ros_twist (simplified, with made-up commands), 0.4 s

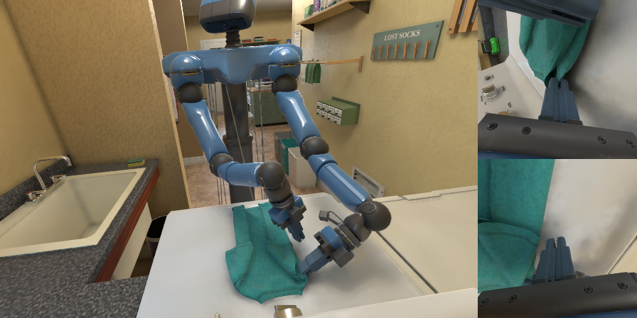R 617 98 985, 8 34 -94, -43 86 28, 3. L 717 80 967, 9 -82 -57, 1 57 -82, 3. Base. Camera 1113 -103 1478, -91 7 -40, 11 99 -7

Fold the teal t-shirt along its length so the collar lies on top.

right_twist: {linear: {x: 0.027, y: -0.058, z: -0.036}, angular: {x: 0.00, y: 0.00, z: 0.00}}
right_gripper: {position: 0.007}
left_twist: {linear: {x: 0.000, y: 0.000, z: 0.000}, angular: {x: 0.00, y: 0.00, z: 0.00}}
left_gripper: {position: 0.000}
cmd_vel: {linear: {x: 0.000, y: 0.000}, angular: {z: 0.000}}
